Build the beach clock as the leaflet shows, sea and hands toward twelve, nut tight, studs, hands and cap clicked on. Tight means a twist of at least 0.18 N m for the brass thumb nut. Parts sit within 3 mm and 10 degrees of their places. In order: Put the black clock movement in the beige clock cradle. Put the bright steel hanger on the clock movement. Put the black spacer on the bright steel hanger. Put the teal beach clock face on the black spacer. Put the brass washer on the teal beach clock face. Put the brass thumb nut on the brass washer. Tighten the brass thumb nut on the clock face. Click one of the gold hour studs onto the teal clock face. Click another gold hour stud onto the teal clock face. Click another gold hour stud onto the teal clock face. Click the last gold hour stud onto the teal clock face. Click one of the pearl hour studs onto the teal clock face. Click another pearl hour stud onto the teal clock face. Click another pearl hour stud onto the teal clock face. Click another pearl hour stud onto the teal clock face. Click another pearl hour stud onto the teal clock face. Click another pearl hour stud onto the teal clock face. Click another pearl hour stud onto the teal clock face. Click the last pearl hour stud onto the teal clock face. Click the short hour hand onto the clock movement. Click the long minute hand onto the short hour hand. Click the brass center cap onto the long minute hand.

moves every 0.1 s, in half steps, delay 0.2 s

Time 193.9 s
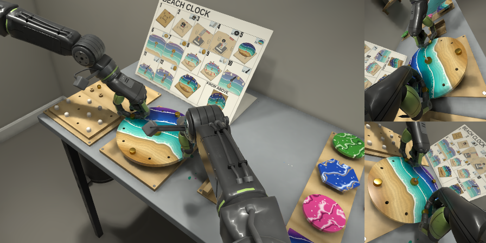C543 R510637367501600502489498599003t517534605i518560608m506545563r489543556l478541551e526579268 L473638395501600500401501516003t517466605i518441607m507456563r490457556l478458551e377573415

hold
R501516496 L498514498
R499510496t502513495i503485492 L498508498t502486494i503514493
R499504496t501504498i501494497 L498502498t501495498i501505498
R501498496t500499500i500501500e500494502 L496498497t500501500i500499500
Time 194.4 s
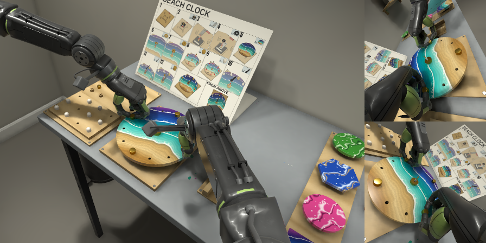C543 R510637367501600501489499599003t518534605i518560608m506545563r489543556l478541551e526579268 L473638395501600500401501516003t517467606i518441607m507456563r490457556l478458551e377573415

Rt500496501i500503500e500494502 L496496497t500504501i500497500
R501494496t500496500i500504500 L499494496t500501500i500500499
R499480496 L499484496t500502500i500499500
R501462494t500500499 L494472497t500500499
R519450481t500500501m500499505r500499502l500500503 L472472497
